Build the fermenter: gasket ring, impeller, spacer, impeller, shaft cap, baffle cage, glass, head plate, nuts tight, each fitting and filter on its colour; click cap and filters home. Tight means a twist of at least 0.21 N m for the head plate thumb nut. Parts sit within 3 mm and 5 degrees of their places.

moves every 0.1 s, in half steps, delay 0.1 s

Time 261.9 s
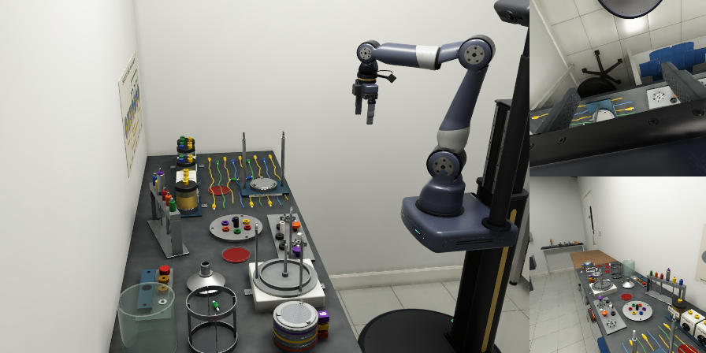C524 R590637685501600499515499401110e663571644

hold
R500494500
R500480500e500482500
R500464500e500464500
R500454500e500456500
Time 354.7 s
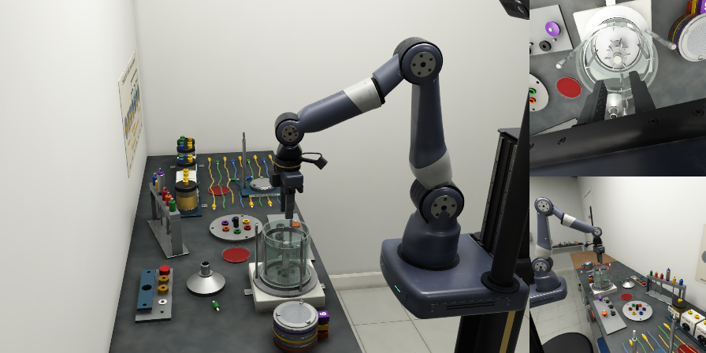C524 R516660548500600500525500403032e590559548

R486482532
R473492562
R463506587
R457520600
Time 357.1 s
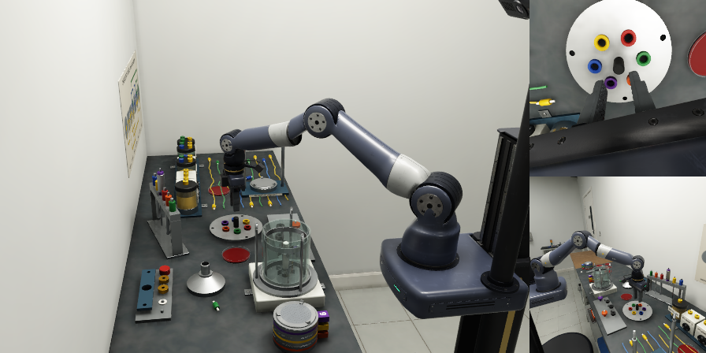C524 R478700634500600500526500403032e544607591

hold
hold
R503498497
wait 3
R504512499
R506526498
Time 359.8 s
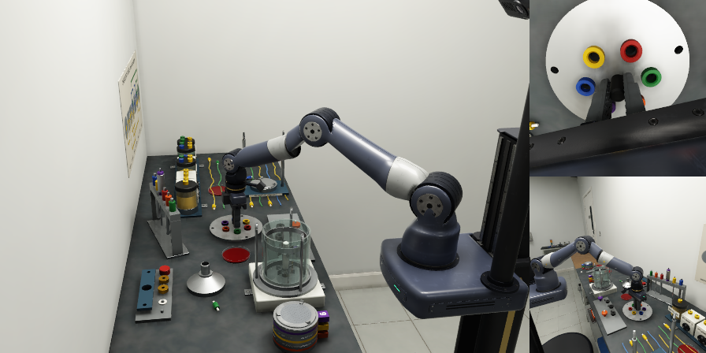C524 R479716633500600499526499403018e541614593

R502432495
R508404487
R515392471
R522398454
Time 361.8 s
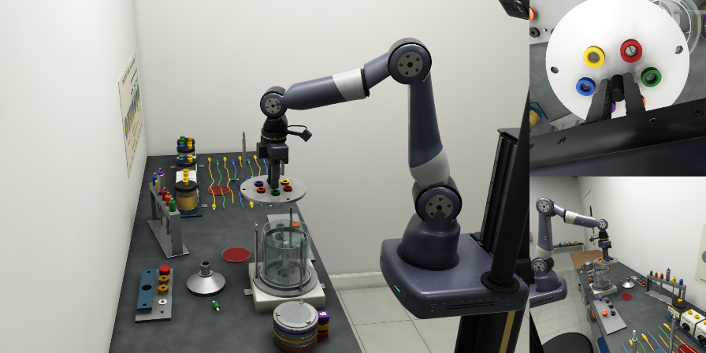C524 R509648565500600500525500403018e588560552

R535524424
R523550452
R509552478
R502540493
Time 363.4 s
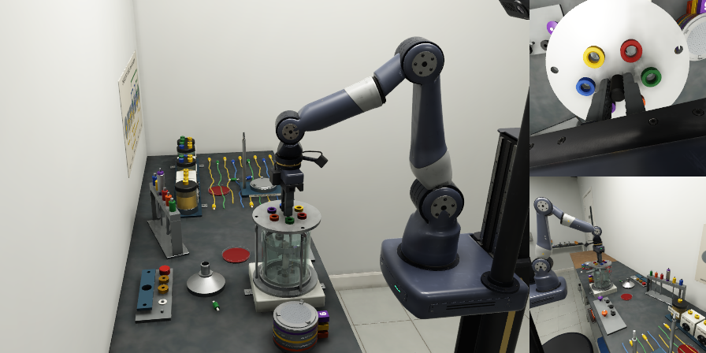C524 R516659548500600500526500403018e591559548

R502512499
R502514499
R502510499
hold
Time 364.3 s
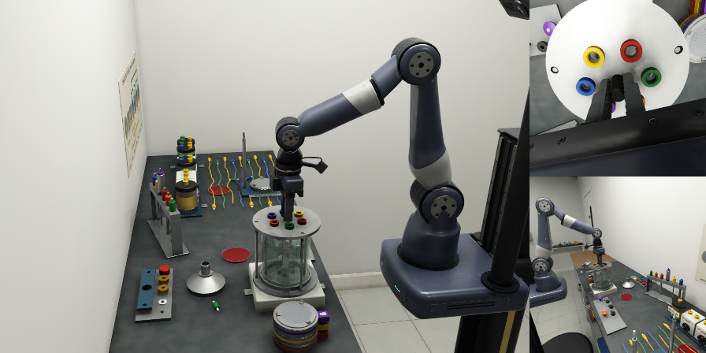C524 R516663548500600500526500403018e589560548

R503522501
R503518501
R503510501
hold
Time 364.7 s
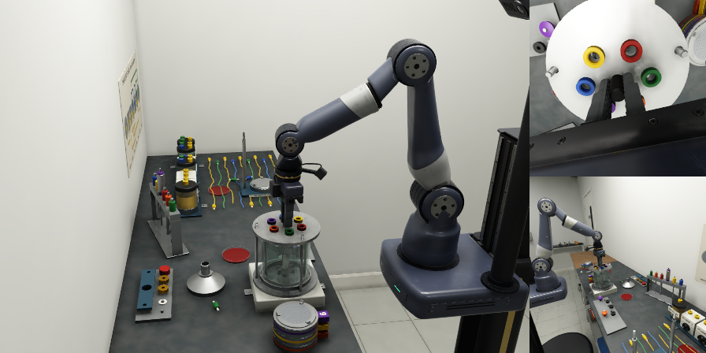C524 R517668548500600500526500404018e586560548

hold
R501498502498500501510
hold
R503500501500500500500
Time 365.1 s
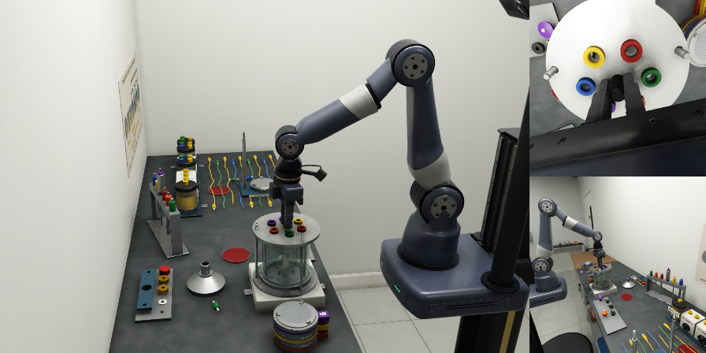C524 R516669548500600499526499404021e586560548

R502500499
hold
hold
hold
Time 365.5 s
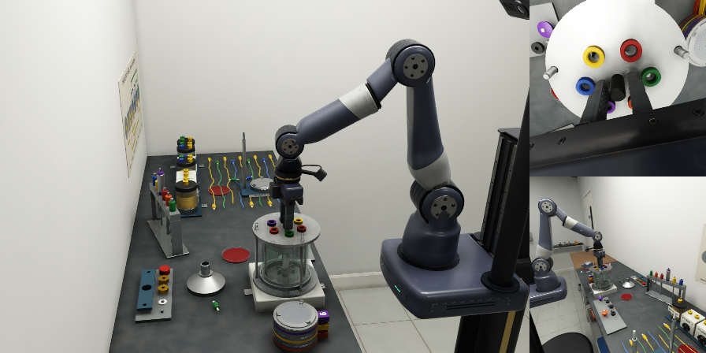C524 R516669548500600499526499404028e586560548

R501480502
R501458502500500500512
R502430506500502500500
R502416516500506500500
R502446554500516500500
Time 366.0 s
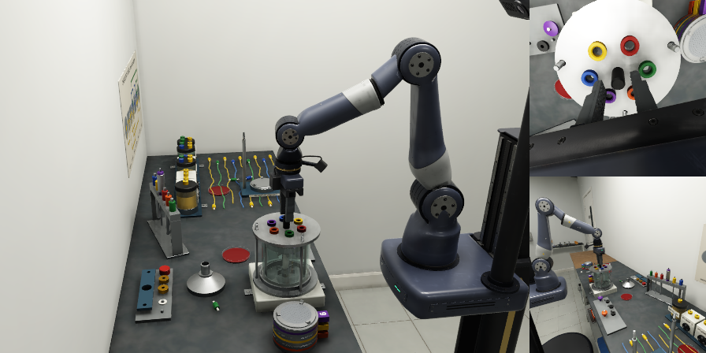C524 R516660548500600499526499403039e591559548

R500490591500524500500
R500522608500528500500
R500536608500528500500
R501542606502528499500
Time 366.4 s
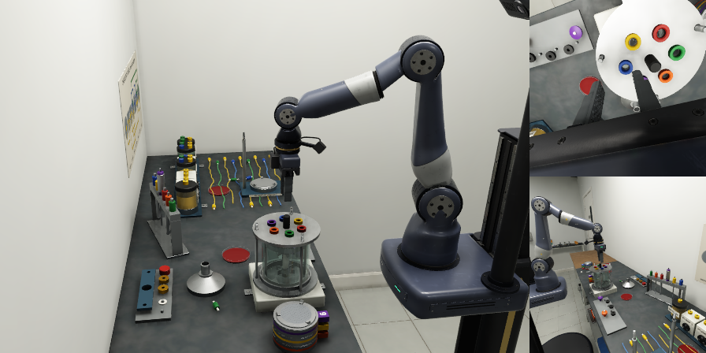C524 R516655564500600499510499401040e592559552

R500546604502528499500
R500550602502528499500
R499554600500528500500
R498556598500528500500
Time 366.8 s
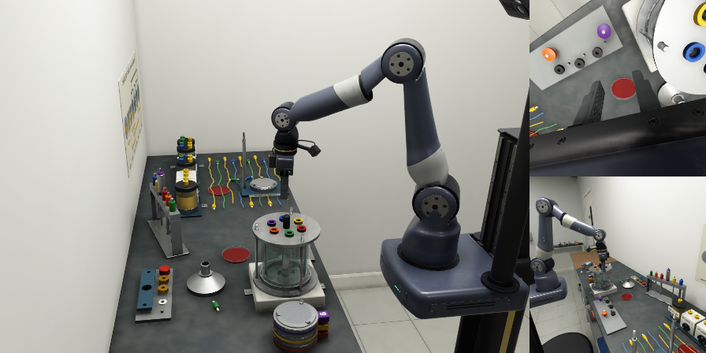C524 R517665587500600499489499401040e584562560

R500558596502528499500
R500562596503528501500
R500566591503528501500
R501572587502528499500
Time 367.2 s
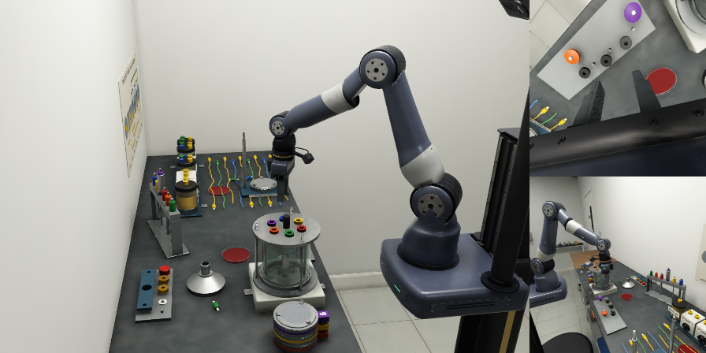C524 R517680610500600499466499406040e572571575

R501574580502526499500
R500582572501526502500
R500584559501526502500
R501570538500522500500
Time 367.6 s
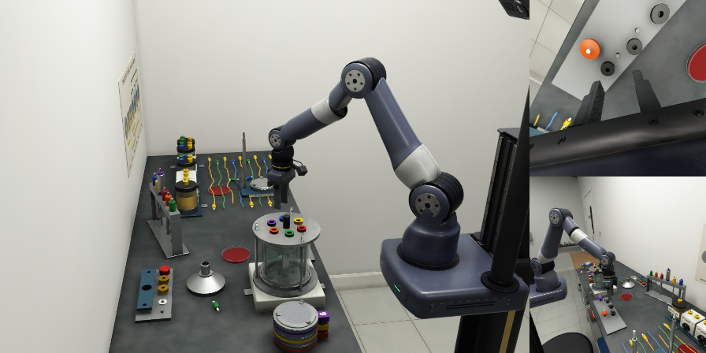C524 R517694625500600499450499413040e566579585

R502548516502514499500
R501524504
hold
hold
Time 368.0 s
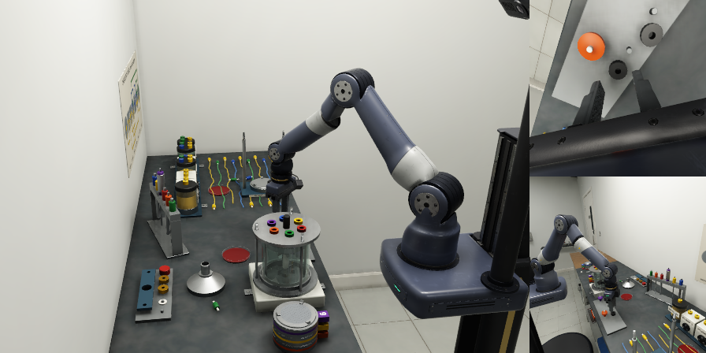C524 R517706630500600500441500419040e562586591

hold
R500500500
hold
R502506499
R502518499500502500500
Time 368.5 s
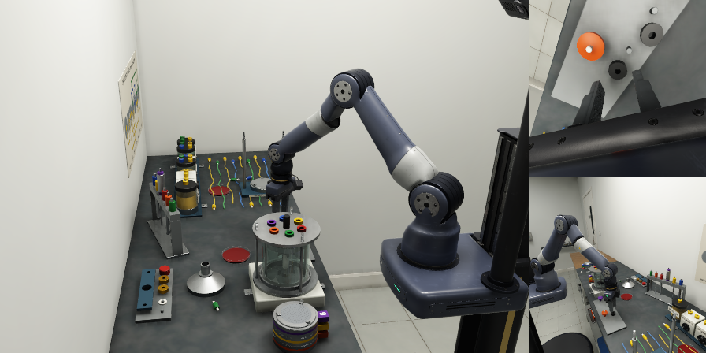C524 R517706630500600500441500419040e562586591

R501530497
R501540497
R502540499
R500534500
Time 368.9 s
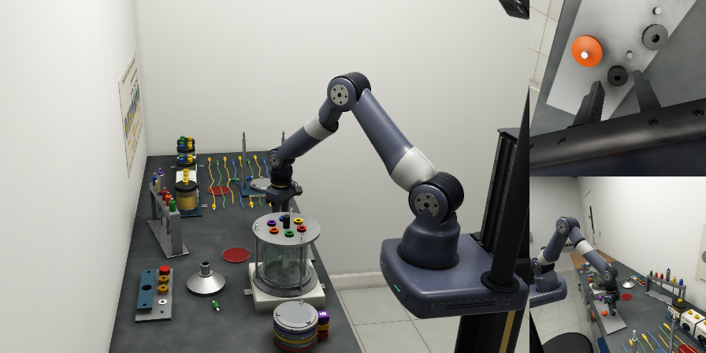C524 R517712630500600500440500420040e559590593

R500520500
R502508499
R502500499
hold
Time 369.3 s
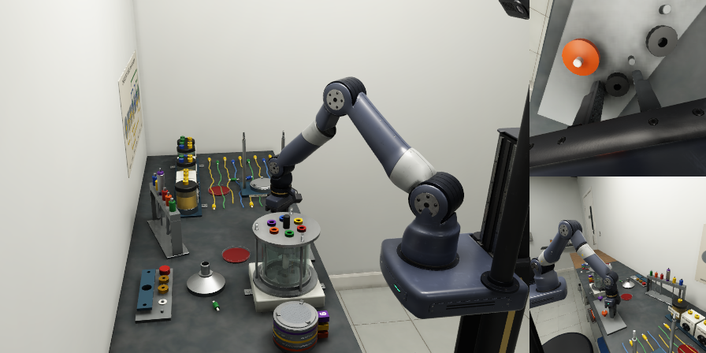C524 R517717630500600500440500420040e557593595

R501498497499500503493
hold
R502498499500500500500
R500498500502500499493
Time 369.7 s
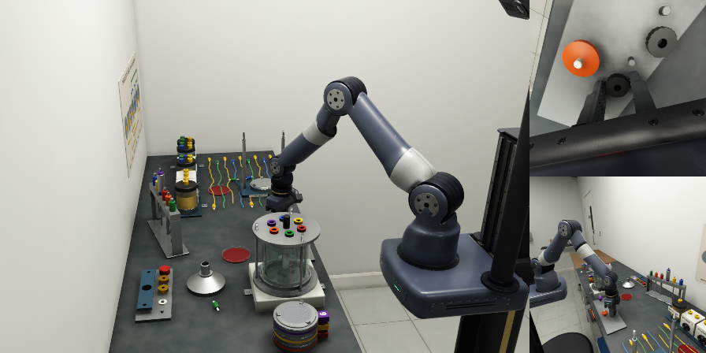C524 R517717630499600499440499420033e558593595

R500500500500500500500
R502500499500500500493
hold
hold
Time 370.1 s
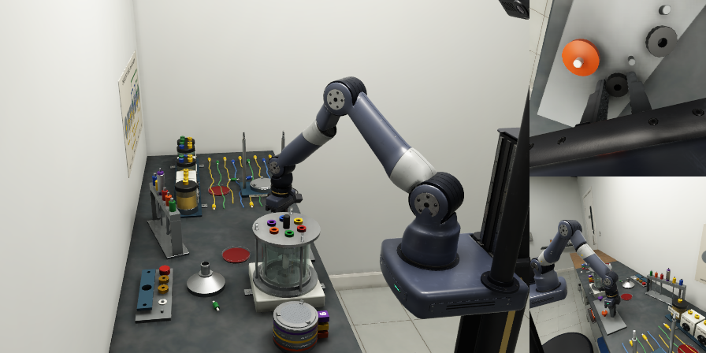C524 R517717630500600500440500420026e558593595

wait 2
R502484499
R502464499500498500500
R501438496500482500500
R500422487500462500500
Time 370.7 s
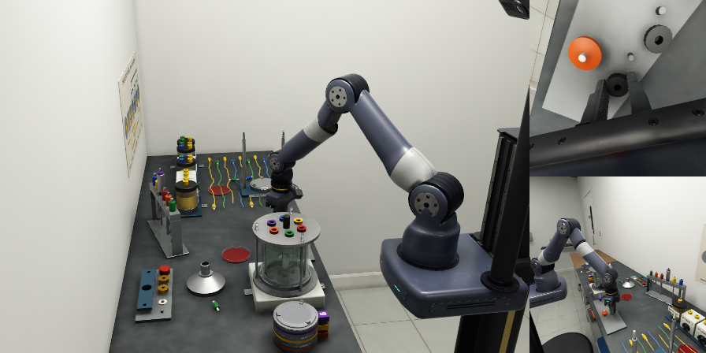C524 R517712630500600500442500418026e559590594

R496418470500438500500
R490424453500420500500
R487430439499412498500
R487436433499410498500
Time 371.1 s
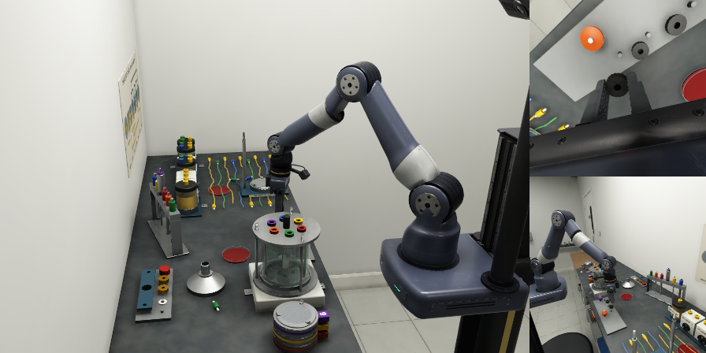C524 R514693621500600499497499400026e566578583

R486444429500412500500
R484446425500410500500
R484450425500410500500
R484454423500412500500
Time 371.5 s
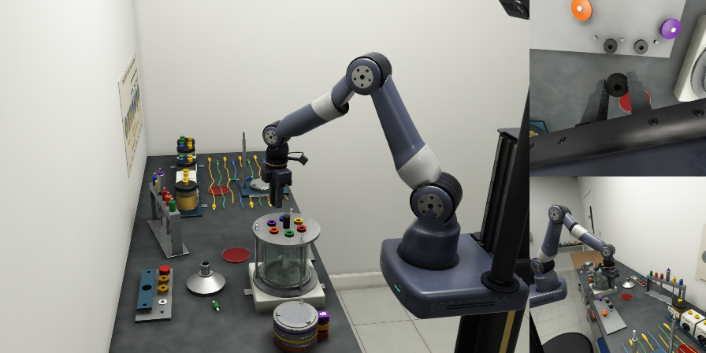C524 R511683607500600500553500415026e569573575

R483454421500410500500
R483456421500410500500
R485458421500412500500
R484460419500412500500
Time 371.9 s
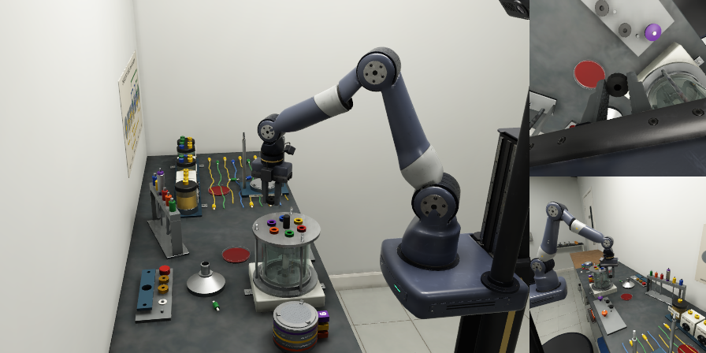C524 R507673590500600500594500466026e572568565

R482460419500410500500
R482462419499410498500
R482466419499412498500
R481466416498410501500
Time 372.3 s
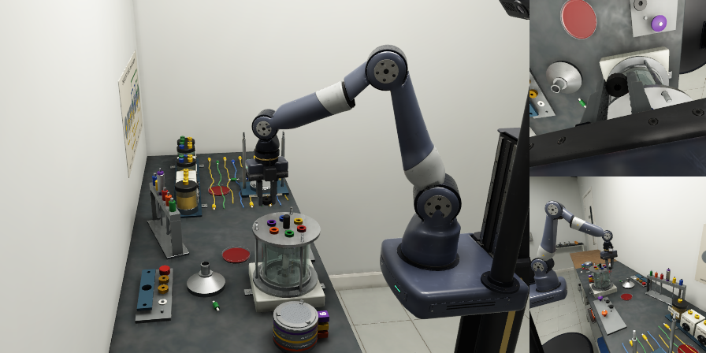C524 R503665573501600500595499532026e575565557

R483468415498410501500
R483470415500410500500
R482478417500412500500
R482490424500422500500
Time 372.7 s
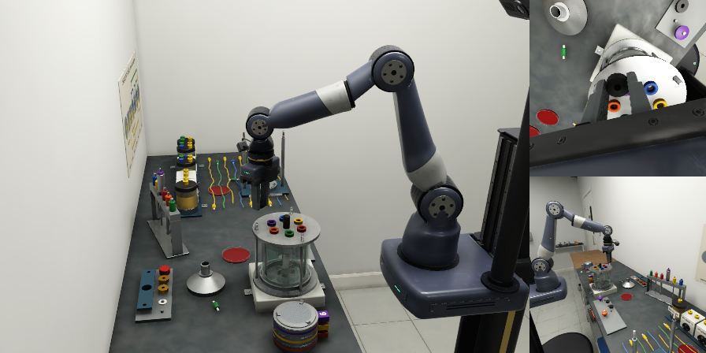C524 R499659554501600501554499584026e576564550

R489512451498448501500
R498526482498476501500
R502520499
hold
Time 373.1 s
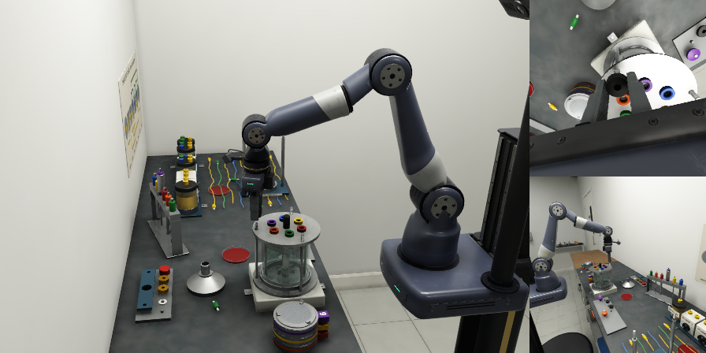C524 R497661545501600500523500597026e573566547

R501500502
R501500502
R503502501
R503508501
R503516501
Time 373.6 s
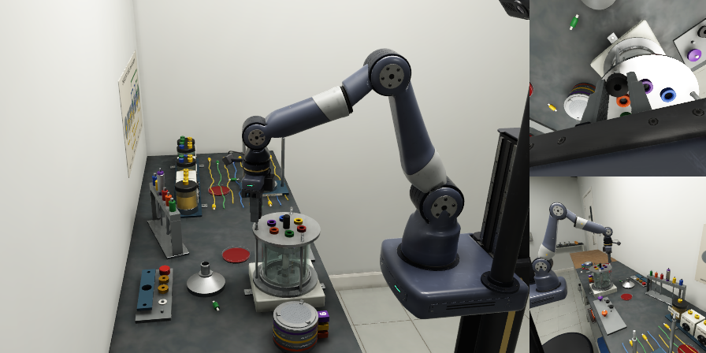C524 R497662545501600500524500597026e573566547

R503522501
R503522501
R501520502
R501516502500508500500
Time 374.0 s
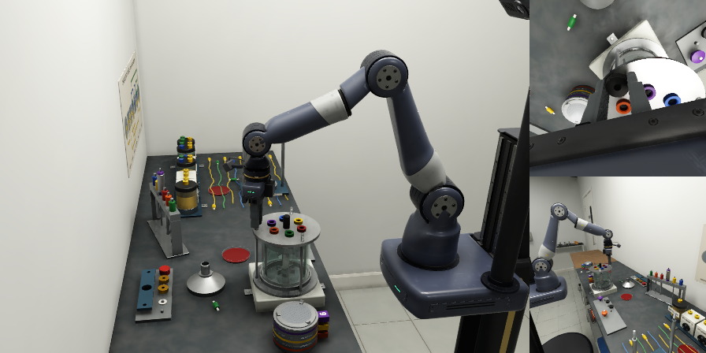C524 R497667545501600500524500597026e571567547

R501508502500550500500
R503502501500594500500
R503500501500614500500
R503500501500618500500
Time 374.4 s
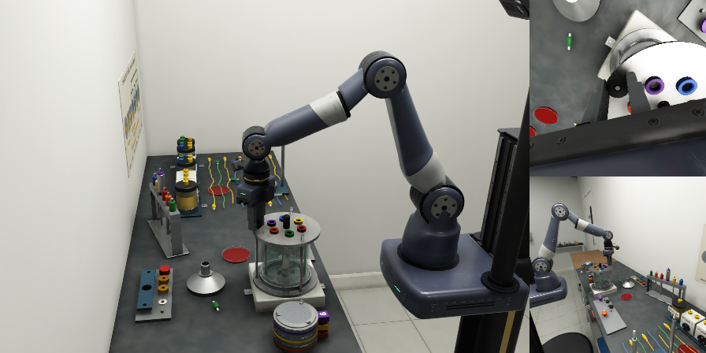C524 R497669545501600500565500576025e570567547

R503500501500618500500
R503500501500620500500
R503500501500620500500
R503500501500618500500
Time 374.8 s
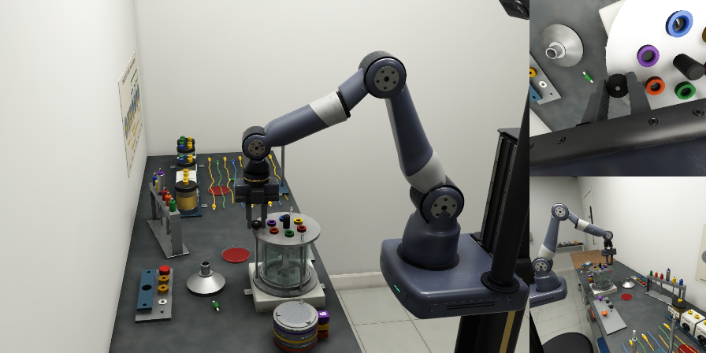C524 R497669545501600500600499497025e570567547

R501500502500620500500
R501500502500620500500
R501500502500620500500
R501500502500620500500
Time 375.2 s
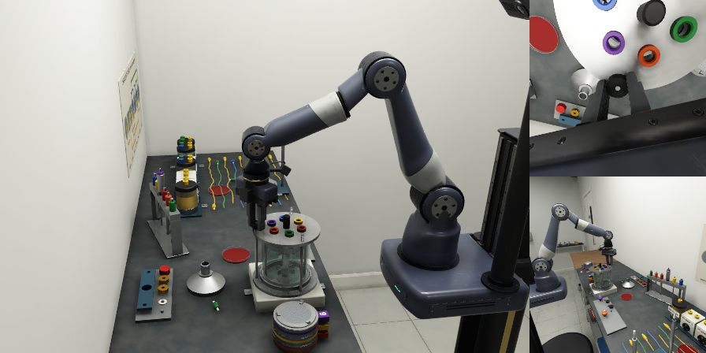C524 R497669545501600500561499421025e570567547

R501500502501618502500
R501500502501620502500
R501500502500620500500
R501500502500620500500
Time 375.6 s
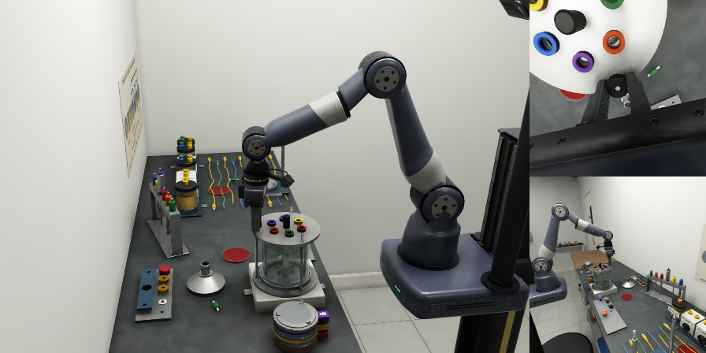C524 R497669545501600500476500403025e570567547

R501500502500618500500
R501500502500620500500
R501500502501620502500
R501500502500620500500
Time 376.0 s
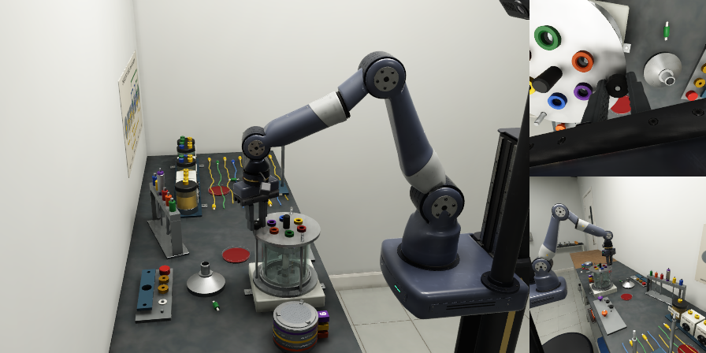C524 R497669545501600500410501457025e570567547

R501500502500618500500
R501500502501618502500
R501498502500620500500
R501498502500620500500
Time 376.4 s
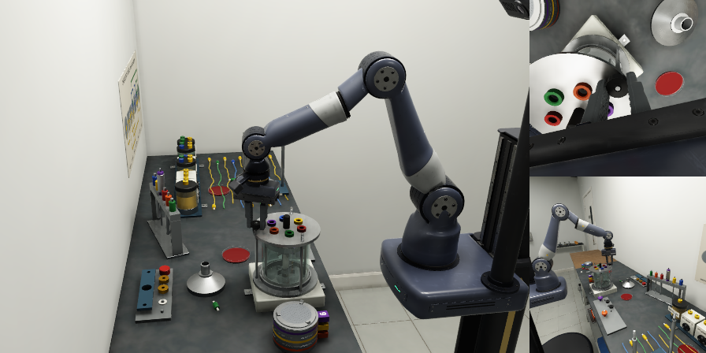C524 R497669545501600500415501553025e570567547

R503498501501620502500
R503498501501612502500
R503498501500570500500
R503498501502526499500
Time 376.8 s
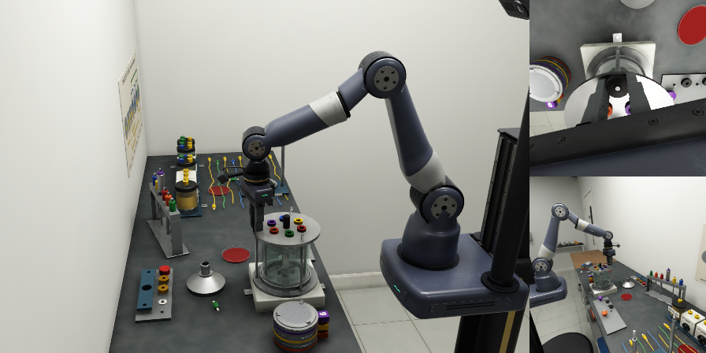C524 R497669545501600500470500595025e570567547

hold
hold
R503498501500500500510
hold
hold
